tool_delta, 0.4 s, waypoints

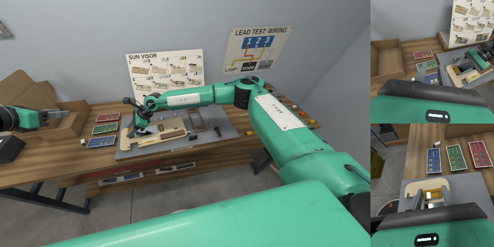R -275 488 391, -69 70 -20, -28 1 96, 49. L -457 320 339, 18 59 79, 97 1 -23, 30. Base. Head -12 48. Camera 560, 0 74 67, 100 0 0

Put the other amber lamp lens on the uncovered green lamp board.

R497499500500500500490 L500500501500500500500 B500500500
